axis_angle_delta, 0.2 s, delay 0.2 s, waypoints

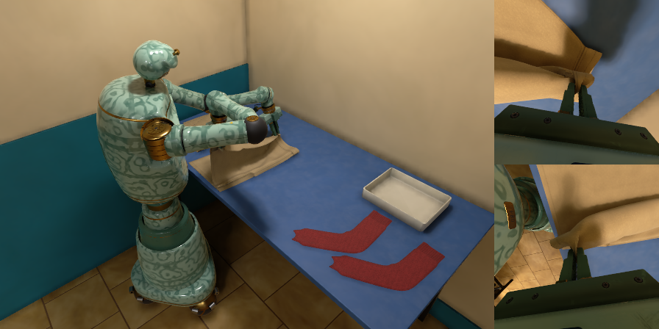R 315 -33 988, 0 0 -100, 93 38 0, 5. L 633 131 887, 22 -20 -95, 91 39 13, 10. Base. Camera 96 -1207 1778, 22 77 -61, 95 -30 -4

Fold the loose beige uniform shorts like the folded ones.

right position: 1.0 -3.6 -0.1; rotation: -0.16 0.04 -0.99 2.5; gripper: 0.1
left position: 1.7 -4.9 0.0; rotation: 0.01 -0.18 0.98 2.5; gripper: 0.6
base: -1.3 2.0 2.3
